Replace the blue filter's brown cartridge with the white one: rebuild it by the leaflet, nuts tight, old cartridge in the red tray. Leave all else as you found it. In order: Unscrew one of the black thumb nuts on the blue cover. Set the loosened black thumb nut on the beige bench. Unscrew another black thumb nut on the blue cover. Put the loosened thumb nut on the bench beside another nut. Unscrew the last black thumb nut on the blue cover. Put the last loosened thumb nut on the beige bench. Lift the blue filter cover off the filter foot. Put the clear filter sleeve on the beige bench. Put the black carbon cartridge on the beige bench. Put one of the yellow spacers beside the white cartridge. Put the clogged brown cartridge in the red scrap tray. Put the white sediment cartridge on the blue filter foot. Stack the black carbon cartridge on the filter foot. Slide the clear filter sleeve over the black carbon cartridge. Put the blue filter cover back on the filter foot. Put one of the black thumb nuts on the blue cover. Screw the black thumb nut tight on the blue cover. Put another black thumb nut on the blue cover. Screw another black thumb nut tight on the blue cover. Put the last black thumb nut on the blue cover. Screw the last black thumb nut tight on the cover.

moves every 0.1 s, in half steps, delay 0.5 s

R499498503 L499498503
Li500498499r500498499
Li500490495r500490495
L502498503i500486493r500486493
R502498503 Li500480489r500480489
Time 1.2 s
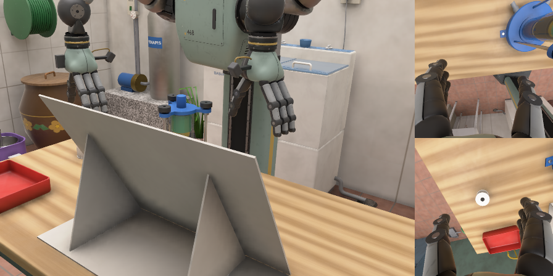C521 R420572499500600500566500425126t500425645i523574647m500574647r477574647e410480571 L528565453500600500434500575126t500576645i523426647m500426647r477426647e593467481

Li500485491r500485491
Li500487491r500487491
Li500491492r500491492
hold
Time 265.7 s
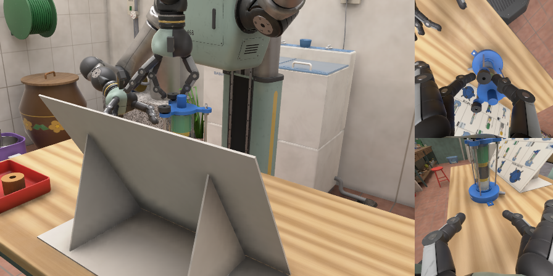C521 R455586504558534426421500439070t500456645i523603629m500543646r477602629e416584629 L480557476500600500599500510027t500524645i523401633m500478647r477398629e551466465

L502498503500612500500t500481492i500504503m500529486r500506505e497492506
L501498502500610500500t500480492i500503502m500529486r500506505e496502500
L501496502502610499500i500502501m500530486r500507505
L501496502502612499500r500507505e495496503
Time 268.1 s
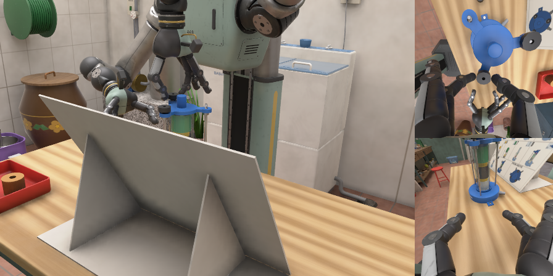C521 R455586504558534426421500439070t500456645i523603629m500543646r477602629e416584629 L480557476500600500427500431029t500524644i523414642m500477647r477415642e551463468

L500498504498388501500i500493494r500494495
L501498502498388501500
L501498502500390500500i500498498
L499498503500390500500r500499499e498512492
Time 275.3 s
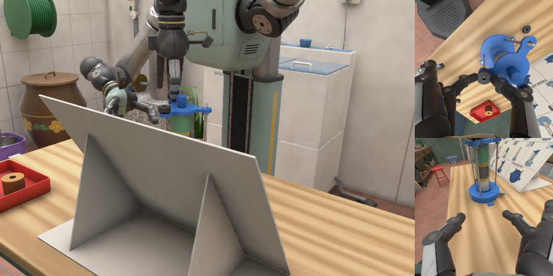C521 R455586504558534426421500439070t500456645i523603629m500543646r477602629e416584629 L480558476501600500510500400019t500520644i523412640m500482646r477414642e551462468

L500498500502610499500t500499500m500502500r500499499
L501498502500592500500t500501500m500499500
L501498502500548500500
L501498502500492500500t500501499m500500499r500499500
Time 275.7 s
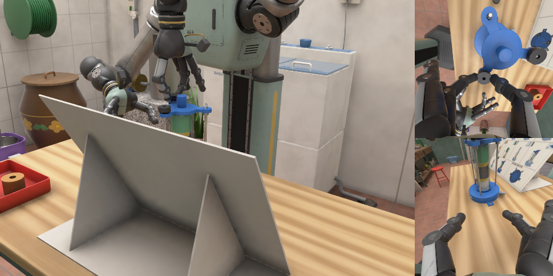C521 R455586504558534426421500439070t500456645i523603629m500543646r477602629e416584629 L480557476500600499433500426019t500520644i523414642m500482646r477418644e551460470

L501498502498436501500m500500499e500512491
L501498502498402501500t500504500m500498500
L501500502500392500500t500504500m500498500
L501498502500390500500
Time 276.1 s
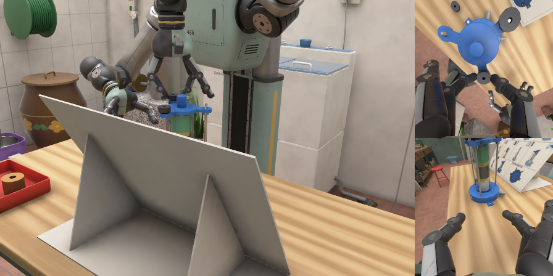C521 R455586504558534426421500439070t500456645i523603629m500543646r477602629e416584629 L480557476501600500401500487023t500521644i523414642m500480647r477418644e551460469

L501498502498390501500t500501500i500497498m500498500r500497498e499512489
L501498502498390501500i500491494r500491494
L502500503500388500500t500500501i500488491r500490493
L502500503500388500500i500489491m500499500r500489492e496512493
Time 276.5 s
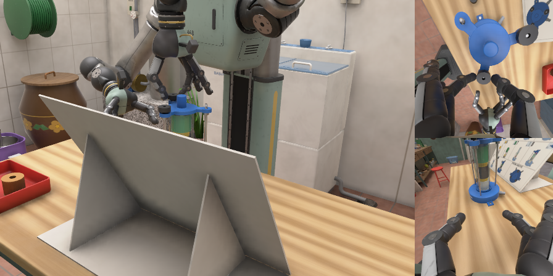C521 R455586504558534426421500439070t500456645i523603629m500543646r477602629e416584629 L480557476500600500420500441027t500523644i523414642m500478646r477417643e551461468

L501498502497388499500t500501501i500492494r500488491
L501498502498390501500r500490492e496512493
L501498502500390500500i500493494
L501498502500390500500
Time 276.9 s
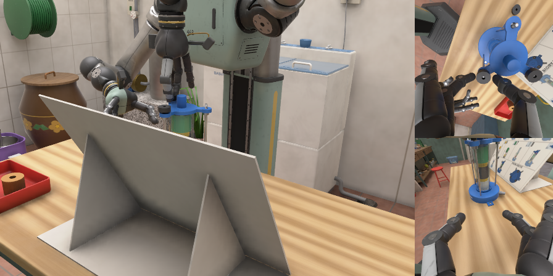C521 R455586504558534426421500439070t500456645i523603629m500543646r477602629e416584629 L480557476500600500489500401031t500525644i523409639m500476647r477413641e551463467

L501498502498390501500
L502498503498388501500r500499499e497494504
L502498503500390500500
L499498503500390500500t500497500m500503500
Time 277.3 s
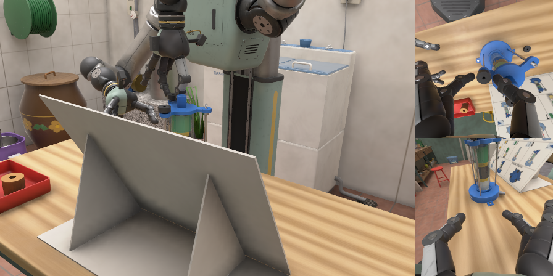C521 R455586504558534426421500439070t500456645i523603629m500543646r477602629e416584629 L480557476500600499567500425032t500526645i523401632m500476647r477400631e551465465

L501500502498390501500t500495500m500505500
L501498502498408501500t500495500e499510494
L501498502500452500500t500495500m500505500
L501498502500508500500t500495499m500507498r500501501
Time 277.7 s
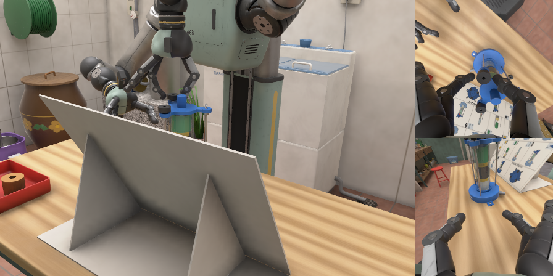C521 R455586504558534426421500439070t500456645i523603629m500543646r477602629e416584629 L480557476500600499600500499032t500526645i523398629m500476647r477398629e551466465

L501498502500564500500t500488496i500503502m500518493r500503503
L501498502500598500500t500481492i500506505m500528487r500506505
L501498502500610500500i500506505m500526487r500506505e497494504
L501498502500610500500t500481492i500506505m500527488r500506505
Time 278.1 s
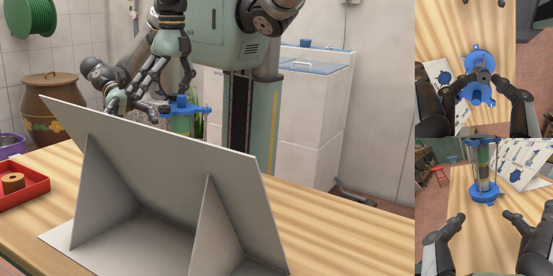C521 R455586504558534426421500439070t500456645i523603629m500543646r477602629e416584629 L480557476500600500577500564025t500523645i523398629m500479647r477398629e551467465

L501498502502610499500t500482493i500506505m500526489r500506505
L502496503502612499500i500507505r500507505e497492506
L501496502500612500500i500507505m500526489r500507504
L501498502500610500500t500483493i500504503m500525489r500507504
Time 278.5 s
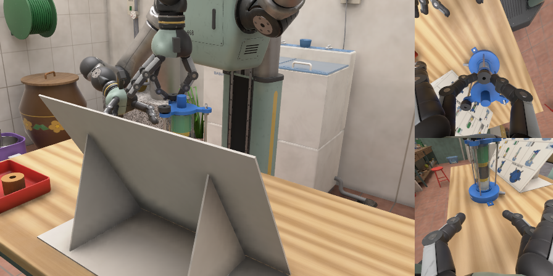C521 R455586504558534426421500439070t500456645i523603629m500543646r477602629e416584629 L480557476500600499598500519020t500521645i523401633m500482646r477401632e551465466

L501496502500610500500t500484494i500504502m500524490r500507504
L501496502500610500500t500485494i500502501m500523490r500507504e496492505
L501498502500612500500r500507504
L501498502500612500500t500486495i500503502m500522491r500506503
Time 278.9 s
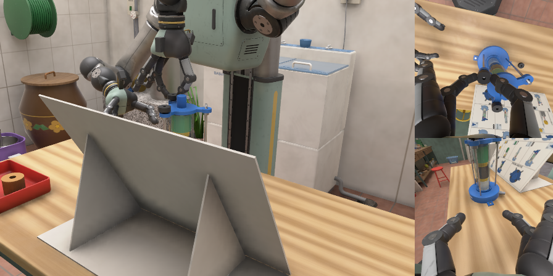C521 R455586504558534426421500439070t500456645i523603629m500543646r477602629e416584629 L480558476500600500580500440020t500520645i523409638m500482646r477408638e551464467

L501498502500610500500
L501498502500610500500r500503501e494492506
L501498502500612500500i500501500e496510493
L501498502500612500500t500492498m500512496e497512490
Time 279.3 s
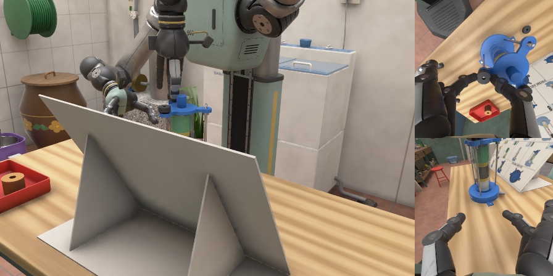C521 R455586504558534426421500439070t500456645i523603629m500543646r477602629e416584629 L480558476500600500510500401020t500520644i523413641m500482646r477417643e551462468

L501498502500612500500t500499500i500499499m500501500r500499500
L501498502500590500500t500501500m500499500
L501498502500546500500i500499500
Lt500501499
